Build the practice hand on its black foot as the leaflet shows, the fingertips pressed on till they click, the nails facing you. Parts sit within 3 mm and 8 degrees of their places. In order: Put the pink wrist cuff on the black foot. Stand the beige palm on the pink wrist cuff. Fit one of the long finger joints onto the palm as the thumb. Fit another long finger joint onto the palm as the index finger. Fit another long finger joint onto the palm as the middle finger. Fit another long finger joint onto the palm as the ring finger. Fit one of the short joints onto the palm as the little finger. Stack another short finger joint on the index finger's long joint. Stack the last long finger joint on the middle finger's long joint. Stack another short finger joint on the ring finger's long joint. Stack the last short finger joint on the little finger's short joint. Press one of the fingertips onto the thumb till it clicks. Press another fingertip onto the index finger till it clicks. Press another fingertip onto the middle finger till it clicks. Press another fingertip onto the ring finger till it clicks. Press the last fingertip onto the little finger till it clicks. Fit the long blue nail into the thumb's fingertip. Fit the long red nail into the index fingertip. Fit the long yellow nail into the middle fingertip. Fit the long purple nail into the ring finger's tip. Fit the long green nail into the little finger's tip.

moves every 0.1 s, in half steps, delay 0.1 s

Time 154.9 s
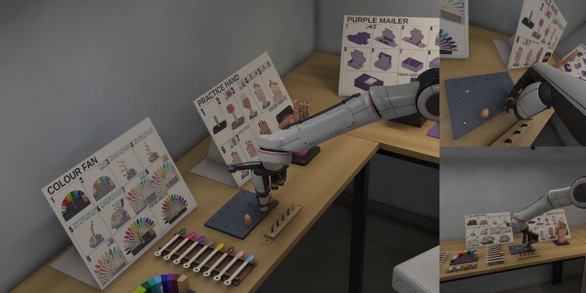C531 R516794656501600501490500600004t522546677i523580678m509562604r486557592l470555583e617688606

R502484498m500500495r500500496l501501496
R504466501500498500500t501515496i502484495m500500495r500500496l501501496
R507444509500492500500r500500496
R511426520500486500500m500500496r500501496l500501497
R519414535498480500500m500500496r500501496l500501497
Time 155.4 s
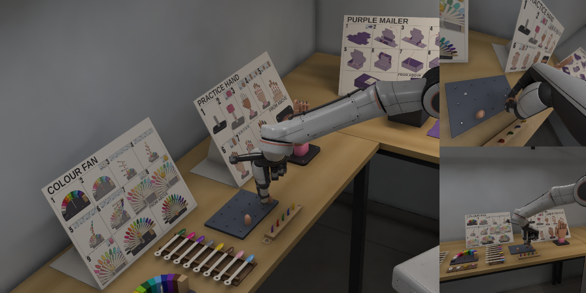C531 R517785657501600501486499599003t521546677i523580679m509562597r486557586l470557578e620687606

R525414550498478500500
R529418563500476502500m500500496r499501496l500501497
R534424570500474502500
R537430574500472500500m500501497r499501497l500501498
R539434579500472500500
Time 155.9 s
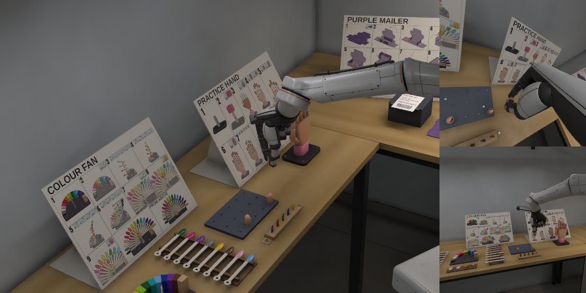C531 R524764673501600500464501593003t521546677i523579679m509562592r486559581l469559574e634682607

R540440583500472500500m500502498r500502499l500501499
R542444585502470502500
R542448585502470502500
R543450589502472502500
R543456589500474500500
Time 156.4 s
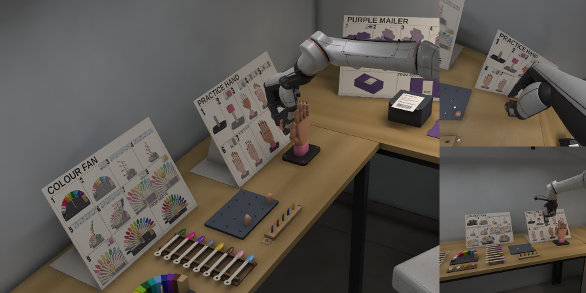C531 R534748696501600500439501579004t521546677i523579679m509564590r486560580l469560573e640681610

R545460590500474500500
R545466590502474500500
R545474592502476502500
R542488585500480502500
R538504572500484500500
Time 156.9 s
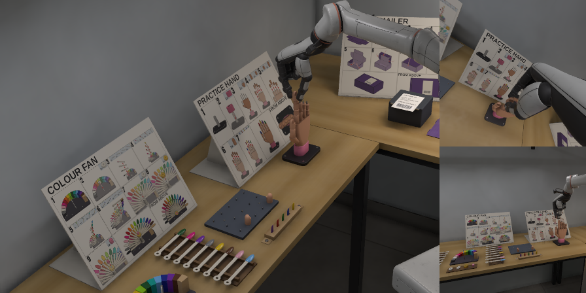C531 R546739721501600499422501562004t521546677i523579679m509564590r486560580l469560573e637684621

R522518542502490500500
R510524516502496500500
R502516500
hold
hold
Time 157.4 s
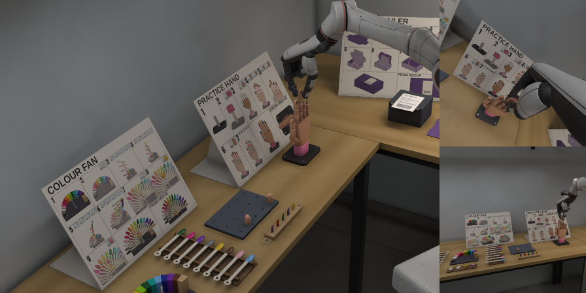C531 R549744729501600500418501557004t521546677i523579679m509564590r486560580l469560573e635686628

Rt503516495r499501499
R502498498
hold
Rt502510497i502489496m500500499
Rt501506499i501493498
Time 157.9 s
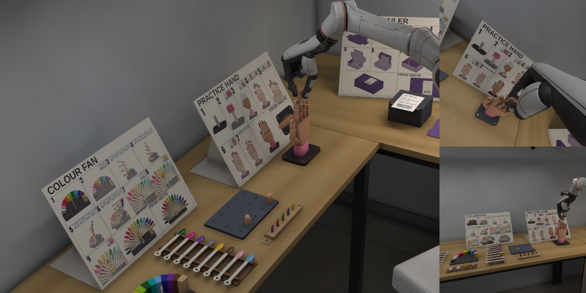C531 R549744729501600500418501557004t522547676i523580679m509564590r485561579l469560572e635686628

hold
Rm500499501r500500501l501499500
Rt501508498
hold
R500500498500504502500
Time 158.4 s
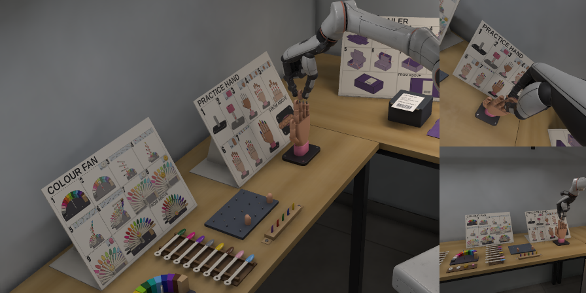C531 R549744729501600500418501557005t522546677i523580679m510563590r485561580l469559573e635686628

R500502498499510504500
R500504498
R502508500
R502508500
R502508498
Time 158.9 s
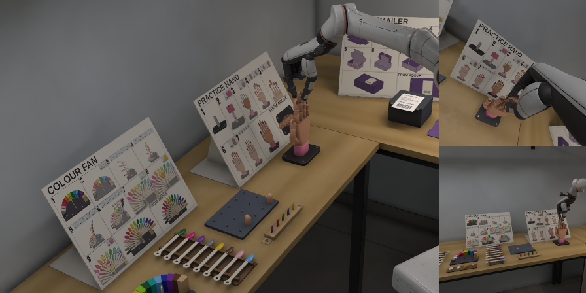C531 R549745729499600500420500561005t522546677i523580679m510563590r485561580l469559573e636686627

R502510498t501508498i501492497
R502512498t501509497i502490496r500500499
R502514498t501511497i502489496r500501499
R502514498t501513497i502488496m500500499
R502516498t502514496i502487496
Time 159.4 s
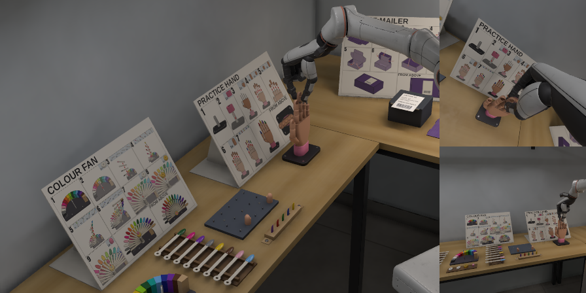C531 R549746729499600500420499561004t522546676i523579678m510564590r486561580l469559572e636686627

R502516498t502515496i502485495
R502516498l500501500
R502518500
hold
R504510499
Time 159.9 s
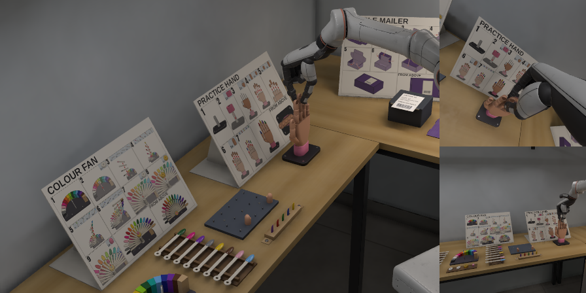C531 R549748729499600500420499560003t522547676i523579678m510564589r486561580l468560572e636686627

R504504499
R504500501
R502498500
hold
R502498498t501513496i502488496
Rt500508498i501492498m500501499r500500499
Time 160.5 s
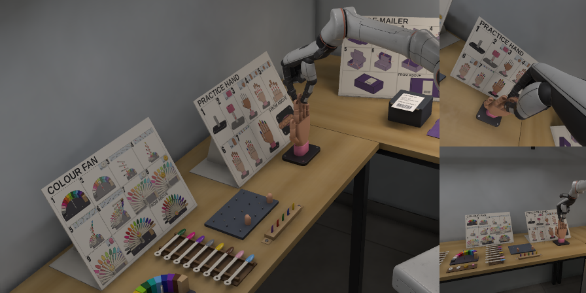C531 R549748729499600500420500560004t522547676i523580678m510564589r486561580l468560572e636686627

Rt500507498i501494498m500501500
Rm500500501r499500500l501499500
Rt500505499i501495499r500500501
R502496500t500502500i500498500m500499500r500500501l500500501
Rt500499500i499500500m500500499r500500499l500501500
Ri500501500r500500499
Rt500499500i500502500
R502496498t500498500i499503500
R503492496t500495499i499508499m500499502r500499502l500499502
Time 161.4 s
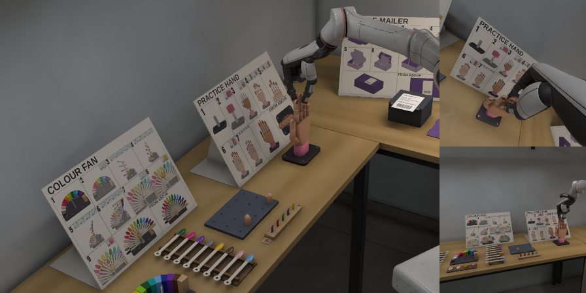C531 R549748729499600500420500560008t522544677i523582679m510564589r486561580l468560572e636686627

R501480494t500489499i499514499m500498507r500498506l501498505
R496468485500498500500t500490500i499514500m499499506r500498505l502497508
R482474457500490500500t500495501i499509500m499499510r500498509l501498504
R466488428500484500500t500501501m499500506l501497505
R459502411500480500500m500501506r500499507l501498504
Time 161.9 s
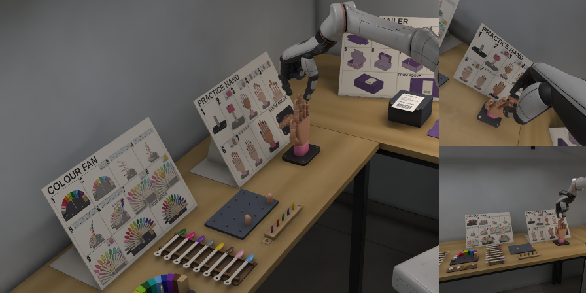C531 R547743725499600500418499558025t521533676i521597678m509562596r486558586l469557579e636685625

R457510407500478500500m500500503r500500503
R457516409500478500500i500499500m500500503r500500503l501500502
R457520407498476500500m500500503l500501502
R459524409498474500500m500500503
R457524409498472502500
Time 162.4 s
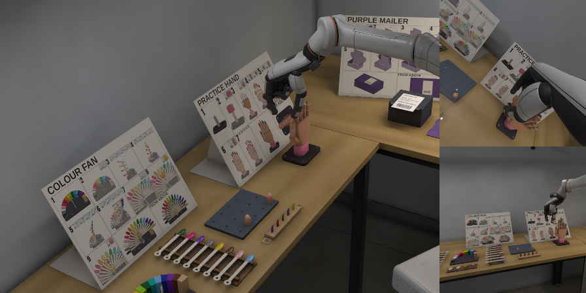C531 R535746700500600500408500540023t522536677i521598678m509562603r486558594l470555584e638683616

R457526409498472502500
R459530409498472500500
R459532411498472500500
R459534411498472502500
R461538413498474502500
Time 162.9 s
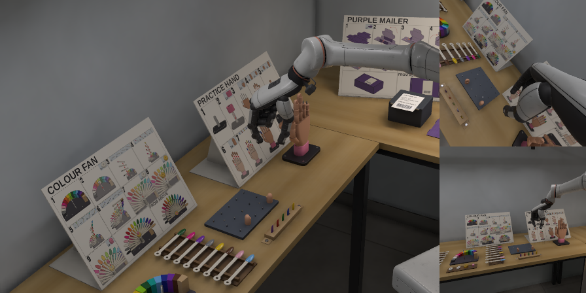C531 R521755673501600501401501512022t522536677i521598678m509561605r486558594l469556585e637682612

R460542415498474502500
R460546415498474502500
R464550420498476502500
R465558424498476502500
R468564430498478502500
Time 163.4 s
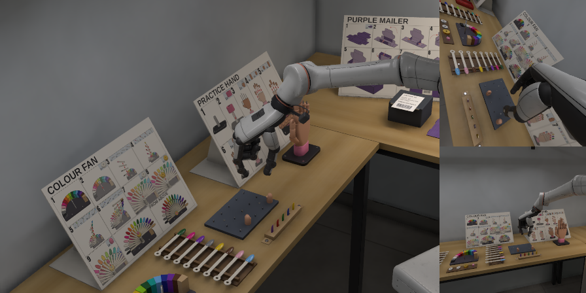C531 R511767652501600500401501489022t522536677i521598678m509561605r486558594l469556585e632683612

R474568444498482502500
R483566463500486502500
R492552483500490502500
R499536494
R502518500498498502500
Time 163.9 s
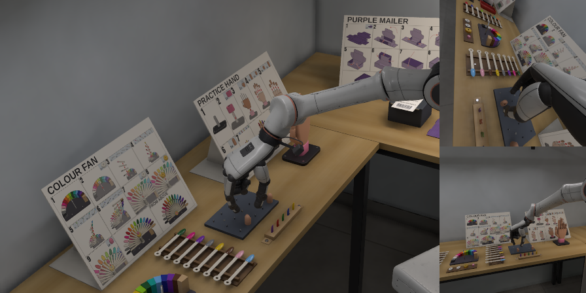C531 R505784638501600501404502473022t522536677i521598678m509561605r486558594l469556585e624686613

hold
hold
hold
hold
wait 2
R502510500t500506500i500494500
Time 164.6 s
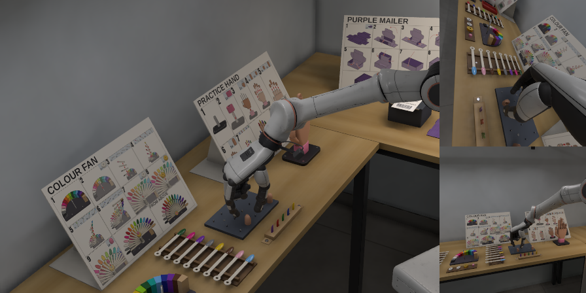C531 R505787638501600500404501472022t522536677i521598678m509561605r486558594l469556585e623686614

R502522500
R502528500t500506500i500494500
R502524500t499505500i500494500
R502518500t499505500i500494500
R502512500t500505500i501494500
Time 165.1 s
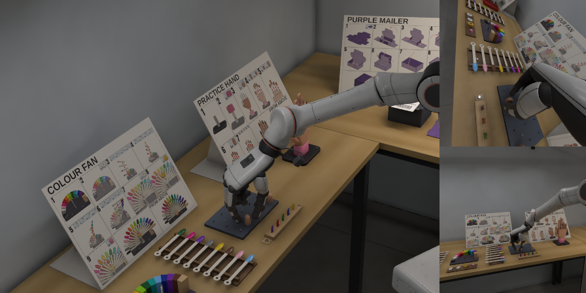C531 R505793639501600500404501472011t521544677i522590678m509562605r486558594l469556585e621687614

Rt500506500i501494500
Rt500506500i500494500
Rt500501500i500494500
Rt500504499i500496499
Rt501510497i502491497m500500497r500500497l501500498
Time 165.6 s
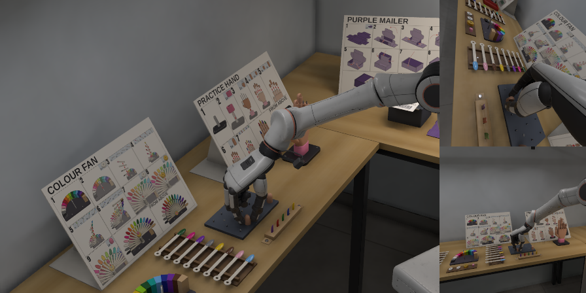C531 R505794639501600500404501472004t521547678i522583679m509562605r486558594l469556585e620687615

Rt501517495i502487495m500499495r500500496l501501496
R502496498500502500500t502518494i503485494r500500496
R506484499t502518495i503484495m500500495r500500496l501501496
R512468498500502500500m500500495r500500496l501501497
R531450495500508500500r500500496l501501497
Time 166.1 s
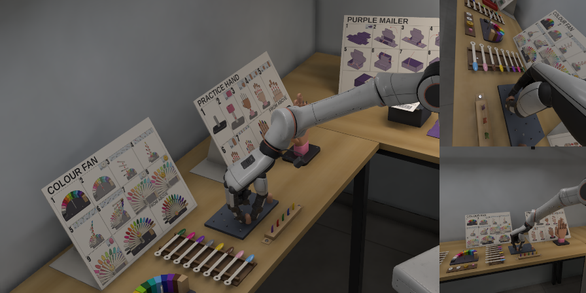C531 R505792639501600500404501473001t521550677i523583679m509561599r486558589l470557580e621687614

R554438492500514500500t502516495i502483494m500500496r500501496l500501497
R569424498500520500500m500500496r500501496l500500497
R575420509500524498500m500500496r499501496l500501497
R575418523500526498500m500500496r499501496l500501497
R571422537500526498500
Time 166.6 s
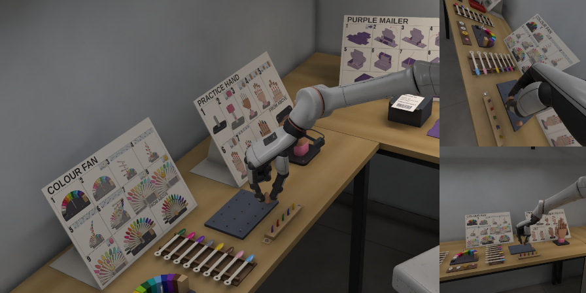C531 R521774639500600500400500490001t521550677i523582679m509561593r486558583l470558575e640681606

R567426551499526496500m500502498r500502497l500501498
R565430562499528496500
R560434572501530496500m500502498
R555438577501530496500
R552444585501530496500
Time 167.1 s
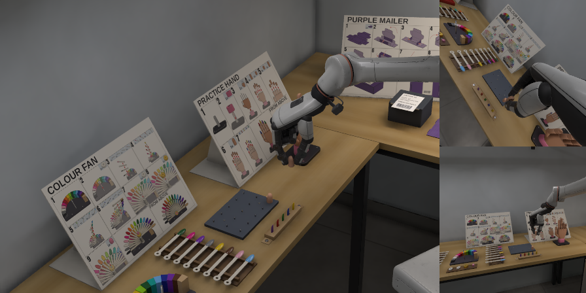C531 R538755655499600499401500517002t521550677i523582679m509564589r486560580l469560572e656680598

R549448590503532496500
R544452596502532498500
R538458597500530498500
R535462602501532496500
R531468604503532496500
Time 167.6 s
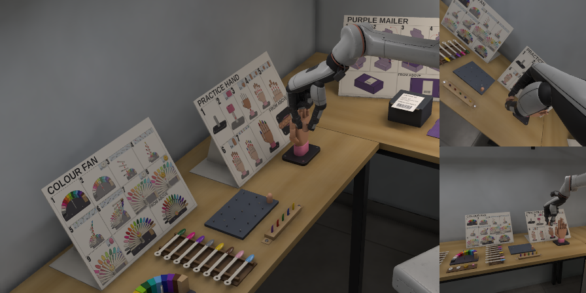C531 R550741682500600498412501548002t521550677i523582679m509564589r486560580l469560572e655680599

R529472605502530498500
R524478607502528498500
R520484610502528498500
R514492609502528498500
R507502612504528501500
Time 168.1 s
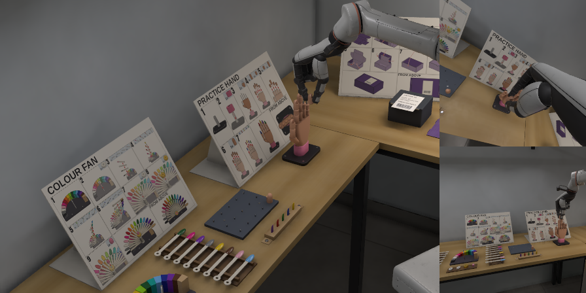C531 R556736709501600498427502568002t521550677i523582679m509564589r486560580l469560572e647680608

R500514607504526501500
R490530592504522499500
R481544570504518499500
R482544540504512501500
R490534515
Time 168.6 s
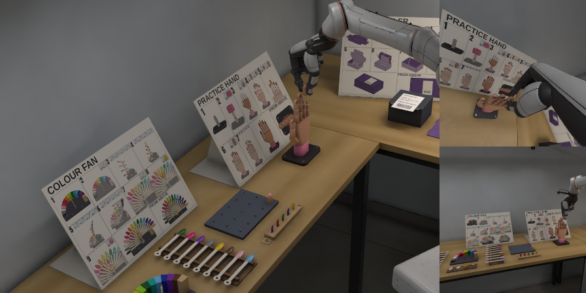C531 R554743733501600498442502581002t521550677i523582679m509564589r486560580l469560572e636685625

R495516503
hold
hold
hold
hold
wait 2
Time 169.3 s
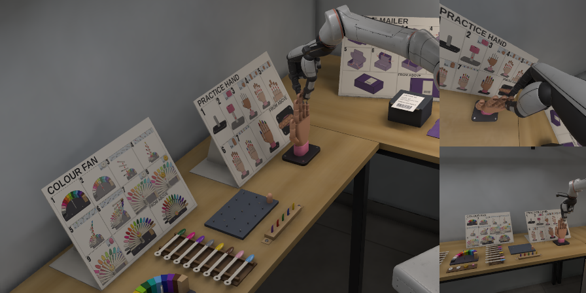C531 R553747734500600499443501582002t521550677i523582679m509564589r486560580l469560572e635685626

R505502497504500503500
R505504495505500505500
R505506495t503517495r499501499
R502508498
R502508500
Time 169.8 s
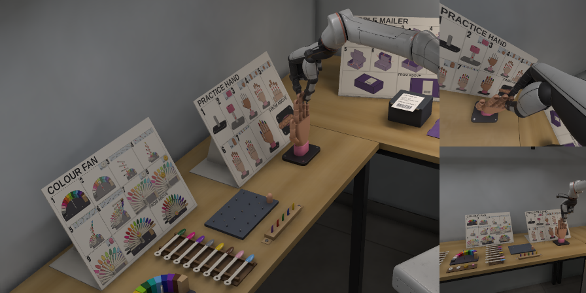C531 R553748733498600502443498582002t522550677i523582679m509564589r486561579l469560572e637685624

R502508498
R502510498
R502512498
R502514498
R502516498
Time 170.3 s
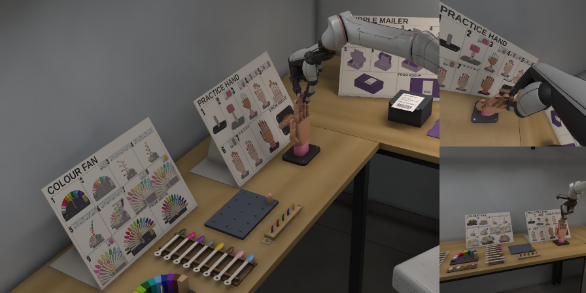C531 R553749733498600502443497582002t522550677i523582678m509564589r485561579l469560572e637684624

R502518498
R502518498
R500520498
R500514498
R502516498
R502514498
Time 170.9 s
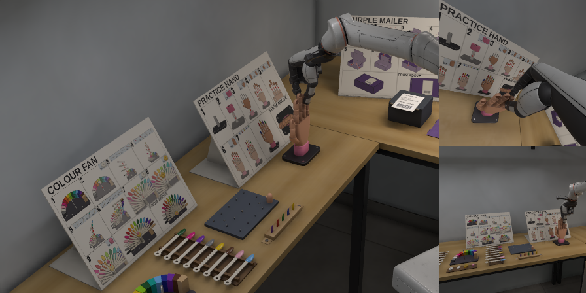C531 R553751733498600502443497582002t522550677i523582678m509564589r485561579l469560572e637684624

R502510498
R502504498
R502502498
hold
R500502498
hold
R502502498
hold
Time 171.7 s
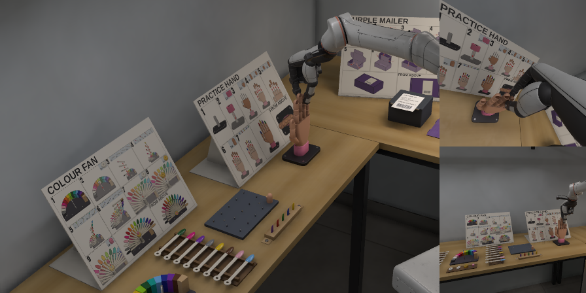C531 R553750733498600502443498582002t522550677i523582678m509564589r485561579l469560572e637685624

Rt502513496i501488496
Rt501504499i501496499
R502500498t500499500i500501500
Rt500499500i500501500
Rt500498500i500502500
Rt500498500i500502500
R502494498t500495500i499505500m500499502r500499502l500499502
R503476496t500491499i498510499m500500503l500500504
R505454493500502500500t500490499i499511499m500498510r500497509l500498505
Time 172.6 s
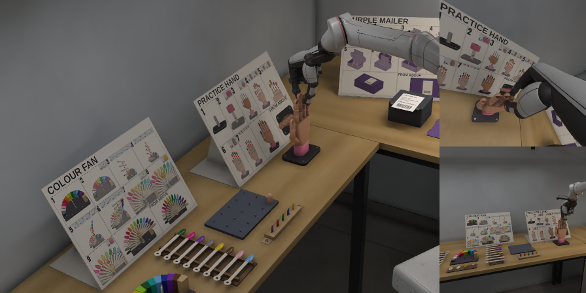C531 R553750733498600501443498582010t521544677i523587679m509563590r485560580l468559573e637684624

R509430483500508500500i499508500m500499506r500498506l501497508
R512414474500512500500m499499510r501496506l501498505
R510404461500516500500m499500508r501498505l501500504
R506406448500518498500l501500502
R497418429498520498500l501500502
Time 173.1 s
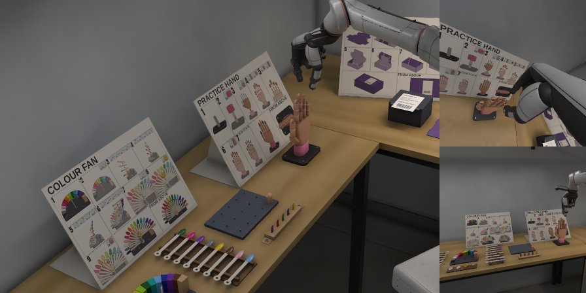C531 R555732728498600502450497587023t521536676i522598679m509562602r486556589l469557581e639683619

R488438415498520498500m500500502r499501502
R476474405498520498500l500499502
R467504400498522498500r500501502
R462532405496522497500
R461550411496522497500r500501501
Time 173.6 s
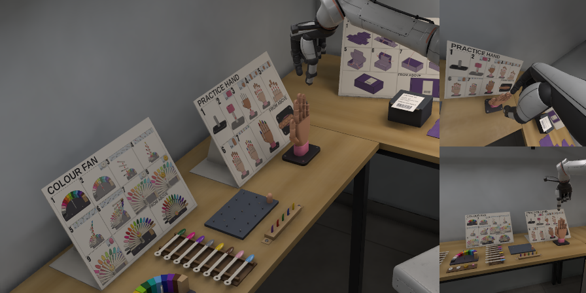C531 R549720703499600503470497595023t521536676i522598679m509561605r486556593l469556584e643681608

R460564419496522497500l501500500
R460570427496522499500
R460578431496522499500
R461582437498522498500
R463586440498522498500
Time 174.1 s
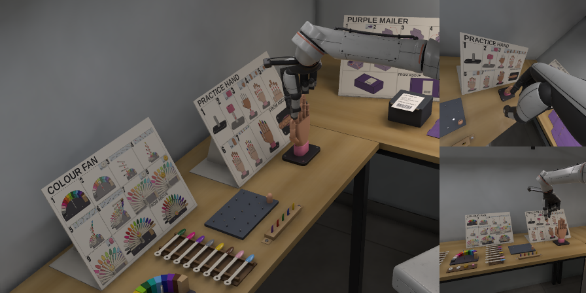C531 R539736684499600502490498599023t521536676i522598679m509561605r486557594l470556585e641681606

R464586444496522499500
R465590450496520499500
R466594454498520500500
R467594461498518500500
R471592467498518500500
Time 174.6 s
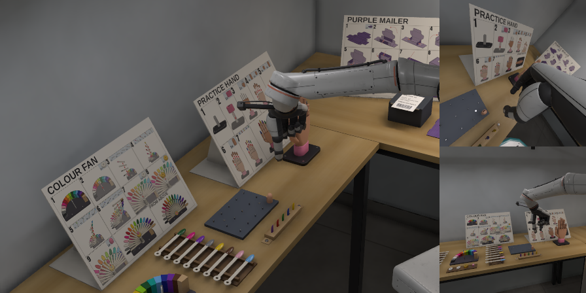C531 R528761669501600501511499599023t521536676i522598679m509561605r486557594l470556585e628684607

R477590478498516500500
R482580487498512502500
R488560496498506502500
R496538501500504500500
R500516502
